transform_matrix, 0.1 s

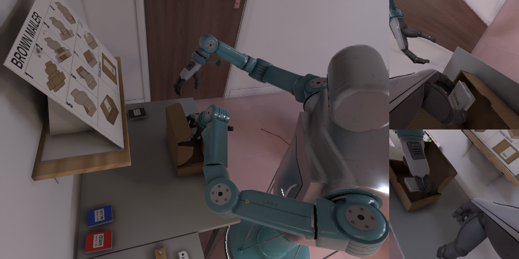R 588 -341 163, -4 -4 -100, 70 71 -5, 74, tips 15 3 124, 21 92 125, 4 92 125. L 529 -149 89, 28 16 -95, -47 88 1, 48, tips 15 -15 124, 21 -78 125, 4 -79 125. Base. Camera 446 498 822, 7 -67 -73, -98 -20 9
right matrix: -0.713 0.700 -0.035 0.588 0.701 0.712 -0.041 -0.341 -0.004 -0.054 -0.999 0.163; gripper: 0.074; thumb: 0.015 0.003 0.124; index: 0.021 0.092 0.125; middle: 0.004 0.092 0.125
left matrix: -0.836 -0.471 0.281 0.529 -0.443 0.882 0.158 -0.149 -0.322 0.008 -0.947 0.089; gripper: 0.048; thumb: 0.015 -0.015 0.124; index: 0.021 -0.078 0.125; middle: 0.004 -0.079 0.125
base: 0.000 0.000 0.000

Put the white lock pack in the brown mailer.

right matrix: -0.713 0.700 -0.035 0.588 0.701 0.712 -0.040 -0.341 -0.003 -0.053 -0.999 0.163; gripper: 0.075; thumb: 0.015 0.002 0.124
left matrix: -0.836 -0.470 0.283 0.544 -0.446 0.883 0.148 -0.143 -0.320 -0.002 -0.948 0.051; gripper: 0.033; thumb: 0.016 -0.025 0.122; index: 0.021 -0.072 0.124; middle: 0.004 -0.074 0.124
